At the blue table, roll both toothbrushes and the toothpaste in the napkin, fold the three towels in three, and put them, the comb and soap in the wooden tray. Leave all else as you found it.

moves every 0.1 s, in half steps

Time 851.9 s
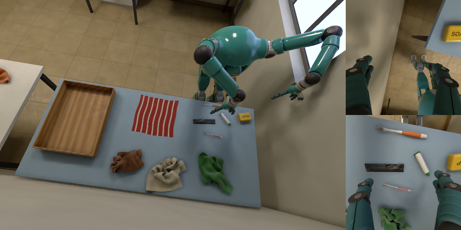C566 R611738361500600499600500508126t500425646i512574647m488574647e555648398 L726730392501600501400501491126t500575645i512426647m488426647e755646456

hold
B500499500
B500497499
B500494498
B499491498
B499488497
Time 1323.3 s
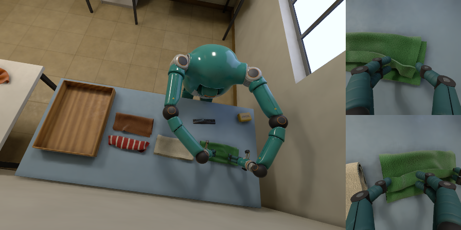C566 R586763299540587529591468472052t500465646i512534647m488534647e519704342 L636764289490590542598515491051t500535646i512466647m488466647e674696330

R492500501 L506500498
R492500501 L508500497
hold
hold
hold
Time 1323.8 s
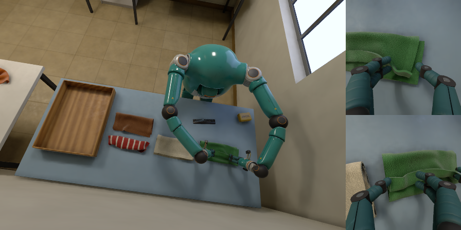C566 R584763299540587529591468472052t500465646i512534647m488534647e518704342 L637764289490590542598515491051t500535646i512466647m488466647e674696331

hold
hold
hold
R497498499499500503500 L498502494493500498500
R493496498496498506500 L499504490487500498500
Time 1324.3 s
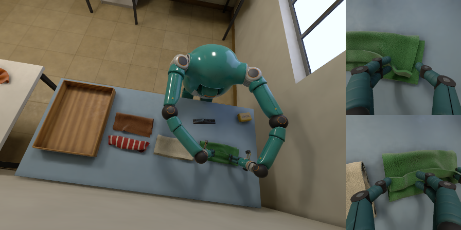C566 R584763299539587529591468472052t500465646i512534647m488534647e518704342 L637764288491591540599514490051t500535646i512466647m488466647e675695331

R491494499494498506500 L500504487485502499500
R491492499493498505500 L497506486485502499500
R490494497495498504500 L497504484484502497500
R490496497496500506500e496484499 L494504483488502496500
R491496499496500506500e492482503 L493504481490500497500
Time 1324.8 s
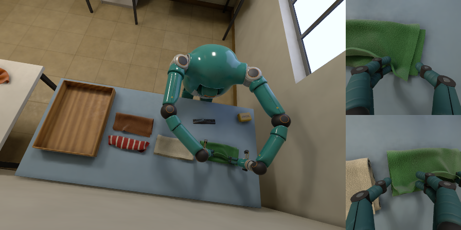C566 R581761298534591524593472476052t500465646i512534647m488534647e516701343 L636765284494596527599510487051t500535646i512466647m488466647e676694331

R491496499496498506500 L491504482490500497500
R493498498494498506500 L495502485490502495500
R496500499495498504500 L495504487490502495500
hold
R498498501498500501500 L497500499
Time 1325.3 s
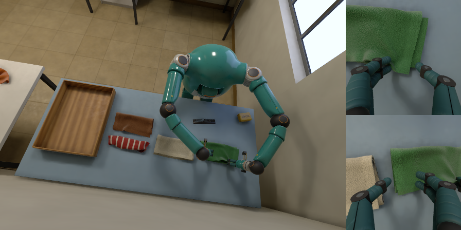C566 R580761298530593521594474478052t500465646i512534647m488534647e515699343 L635766280498598520599505485051t500535646i512466647m488466647e675693331

hold
R500500500
Rt500498500i500502500m500502500 L499498498t500502500i500498500m500498500
R504496499499496503500 L499494490496500501500
R506490500496492506500m500502500 L498488482494500502500
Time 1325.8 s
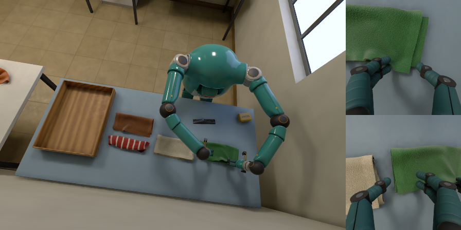C566 R580760298529594520595475479054t500464646i512535647m488535647e515698343 L635766279497598519599506485054t500536646i512465647m488465647e674693331

R508488499494490506500 L500484481494500500500
R508488499493488505500t500496500i500504500m500504500 L497482484494502500500t500504500i500496500m500497500
R506488500494484502500t500488500i500512500m500512500 L497480492494510502500t500512500i500488500m500488500
R506488500494478502500t500480500i500520500m500520500 L499480503496520501500t500520500i500480500m500480500
R506488500494476502500t500476500i500525500m500525500 L501480510498526501500t500522500i500475500m500475500
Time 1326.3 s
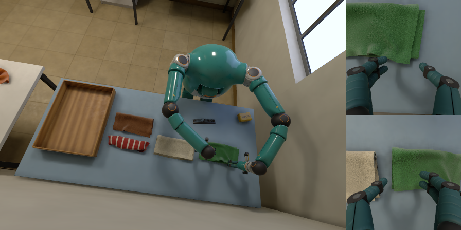C566 R581757297523596518597478494076t500453646i512546647m488546647e519695342 L634761276497599514597506477075t500547646i512454647m488454647e674690331

R506486500494476500500t500473500i500527500m500526500 L501478515498526501500t500527499i500476500m500474499
R504488501494476500500t500480499i500516500m500516500 L499476515496524501500t500521499i500480499m500484500
R504490501496474501500t500487499i500511499m500512499 L500478517496526501500t500512499m500488499
R504492501496476501500t500495499 L500486517499526503500t500505499
R505494502494476502500t500499500 L499492515501526502500t500501500
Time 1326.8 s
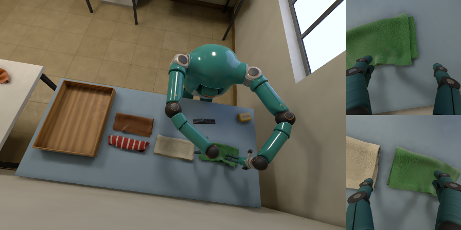C566 R583754298518597518596479518126t500424645i512573647m488573646e522694342 L634755280499599512588506453126t500574646i512426646m488427647e679687333

R507496502494474500500 L498494513498526501500
R506498500494472500500e513490500 L498498513496528501500e510490505
R507498502494470502500 L498500513498530501500
R509498501492470503500 L498498511499530503500
R509500501492472501500 L498500511497530503500
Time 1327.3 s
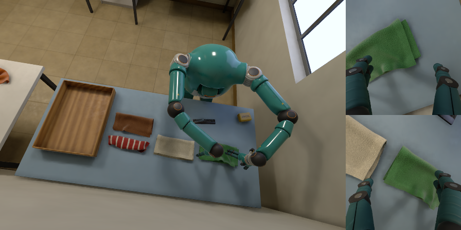C566 R585753298512598516587482545126t500425646i512574646m488574646e526692341 L633754284501600510572506431126t500575646i512426646m488426646e681685334

R509498501494472500500 L498500513496530501500
R509498501494470502500 L496500514498532501500
R509498501494470502500 L498500513498530501500
R509498501494470500500 L498500513496530501500
R510500503494472500500 L496500514497530503500
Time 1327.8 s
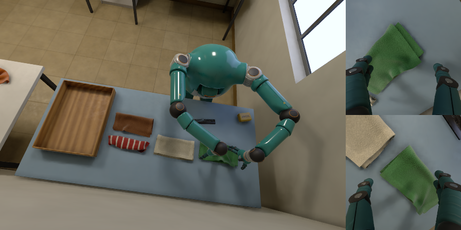C566 R587753298507599513571486569126t500425646i512574646m488574646e528692341 L633754287502600506549505413126t500575646i512426646m488426646e684685336

R510500503492472501500 L496500512499530503500
R509500501492470501500 L498500511498530501500
R509498501494470502500e507488502 L498500511496530501500
R507500502494472502500 L498500511497530503500
R507500502494472500500 L498500511499530503500
